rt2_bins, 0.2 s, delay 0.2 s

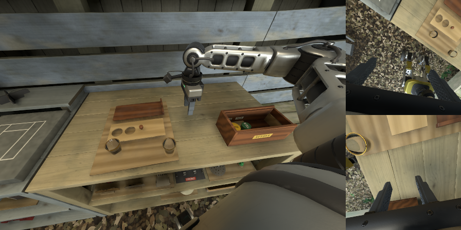R 416 -277 172, -1 -1 -100, 95 -32 0, 50. L 361 258 506, 0 0 -100, 0 -100 0, 110. Base. Head -28 44. Camera 112 -39 496, 63 -34 -70, -47 -88 0

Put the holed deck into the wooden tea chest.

0 147 160 129 128 128 128 139 128 128 128 128 128 128 0 128 128 128 128 128
